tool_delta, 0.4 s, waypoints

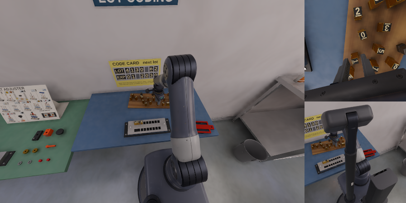R 46 662 543, -1 100 -1, -42 0 91, 30. Base. Head -6 50. Camera 713, 0 77 64, 100 0 0

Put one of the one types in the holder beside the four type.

R499500511500500500500 B500500500
